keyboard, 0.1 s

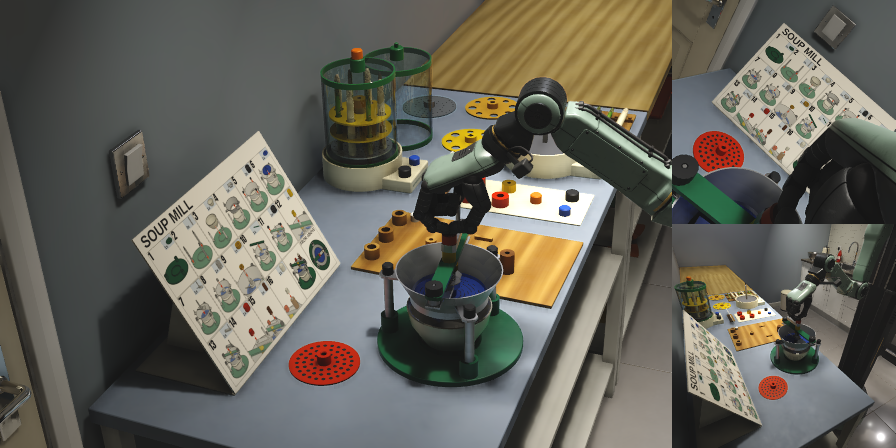R 130 848 1453, -6 100 2, -96 -6 26, 0, tips 22 47 126, 26 62 127, 8 52 81, -13 49 72. Base. Camera 1059, -3 49 87, 100 6 0

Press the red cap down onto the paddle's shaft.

> d2 r18 w2 thumb -1 -10 2 index -2 12 2 middle 0 0 4 ring 0 0 3
